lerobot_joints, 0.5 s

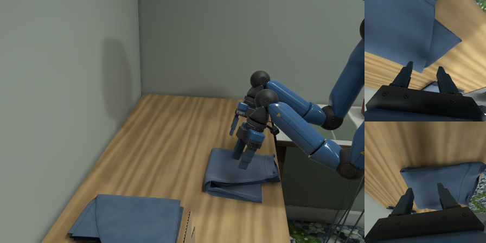R joints -6 11 112 17 -105 -80, 531 -107 884, 26 31 -91, -96 -1 -28, 60. L joints -22 14 110 -16 -109 35, 529 100 888, 32 15 -94, -36 93 3, 60. Torso joints 628. Base. Camera 546 1280 1546, 14 -90 -40, -99 -16 1
{"right_j1.pos": -5.9, "right_j2.pos": 11.5, "right_j3.pos": 112.2, "right_j4.pos": 16.7, "right_j5.pos": -105.1, "right_j6.pos": -80.2, "right_grip.pos": 64, "left_j1.pos": -21.7, "left_j2.pos": 13.9, "left_j3.pos": 110.5, "left_j4.pos": -16.1, "left_j5.pos": -109.4, "left_j6.pos": 35.2, "left_grip.pos": 64, "t1.pos": 627.8, "forward.pos": 0.0, "left.pos": 0.0, "turn_left.pos": 0.0}

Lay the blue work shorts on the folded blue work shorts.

{"right_j1.pos": -5.8, "right_j2.pos": 18.2, "right_j3.pos": 102.8, "right_j4.pos": 16.9, "right_j5.pos": -107.5, "right_j6.pos": -79.6, "right_grip.pos": 64, "left_j1.pos": -20.3, "left_j2.pos": 20.1, "left_j3.pos": 101.0, "left_j4.pos": -17.5, "left_j5.pos": -111.0, "left_j6.pos": 52.8, "left_grip.pos": 64, "t1.pos": 627.8, "forward.pos": 0.0, "left.pos": 0.0, "turn_left.pos": 0.0}
